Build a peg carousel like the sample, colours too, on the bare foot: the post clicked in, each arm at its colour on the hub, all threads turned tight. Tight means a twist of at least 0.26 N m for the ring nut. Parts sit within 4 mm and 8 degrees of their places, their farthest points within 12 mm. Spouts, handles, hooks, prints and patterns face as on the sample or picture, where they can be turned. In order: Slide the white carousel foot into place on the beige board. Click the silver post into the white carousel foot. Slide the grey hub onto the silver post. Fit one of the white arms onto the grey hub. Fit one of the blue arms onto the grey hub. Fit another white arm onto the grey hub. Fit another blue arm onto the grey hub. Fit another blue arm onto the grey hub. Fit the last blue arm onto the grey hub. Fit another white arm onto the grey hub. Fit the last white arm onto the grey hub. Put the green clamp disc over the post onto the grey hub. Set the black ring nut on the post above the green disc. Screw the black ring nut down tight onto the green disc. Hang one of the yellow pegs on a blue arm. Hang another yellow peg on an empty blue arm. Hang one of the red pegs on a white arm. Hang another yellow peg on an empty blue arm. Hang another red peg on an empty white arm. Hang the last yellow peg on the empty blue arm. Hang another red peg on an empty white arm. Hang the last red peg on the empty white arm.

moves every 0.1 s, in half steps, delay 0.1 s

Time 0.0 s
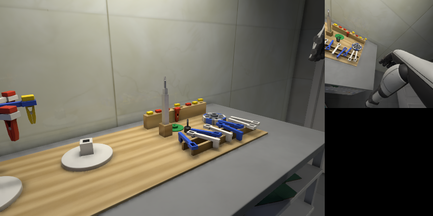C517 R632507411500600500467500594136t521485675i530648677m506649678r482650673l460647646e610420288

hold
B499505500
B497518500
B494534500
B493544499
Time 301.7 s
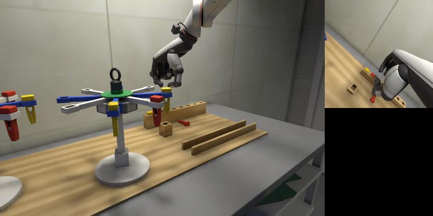C517 R500538453498600500432498573014t524542655i524592657m509562605r486557594l470555584e568445341

R504536570506522502500
R503538545506514502500
R501548523504508499500
R500548506
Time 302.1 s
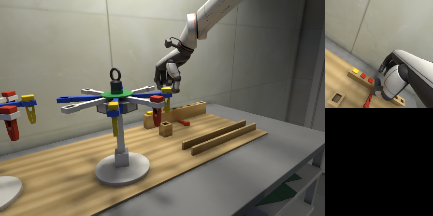C517 R501547464498600502441497581014t524542655i524592657m509562605r486557594l470555584e565454349

R498536499
R501522498
R501510498
hold
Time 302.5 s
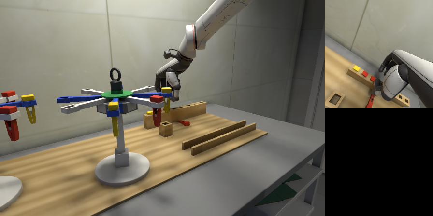C517 R500553464498600503441497581014t524542655i524592657m509562605r486557594l470555584e565456350

hold
hold
hold
hold
hold
R501498498
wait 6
R503512497
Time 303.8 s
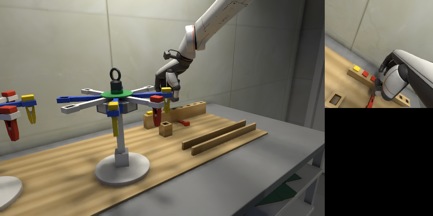C517 R500553464498600503441496581014t524542655i524592657m509562605r486557594l470555584e565455350

R503526497499502502500
R503536497
R502534499t500503500i500497500
R502530499t500501499i500498499
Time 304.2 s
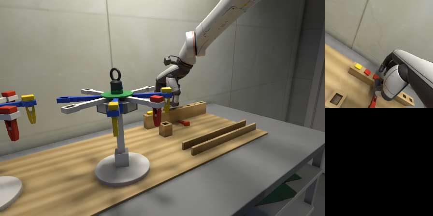C517 R500560464497600502442496581013t525543655i524591657m509562605r486557594l470555584e564458351

R502524499t500504498i500496498m500500497r500501497l500500498
R502514499t500503500i501496500m500500501r500501500l500500501
R502508499t500501500i500498500m500500501r500500499l501500500
Rt500499501i500500501r500500501l500500501
